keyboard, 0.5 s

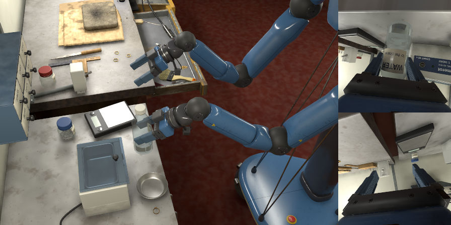R -128 863 1094, -83 52 -19, 22 -1 -98, 94. L -102 910 835, -85 53 4, -4 0 -100, 63. Camera 1854, 0 70 72, 100 0 0

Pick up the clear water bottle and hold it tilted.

R> a8 f8 s24 k19 e7 l11 L> a3 r19 s7 k4 q1 x5
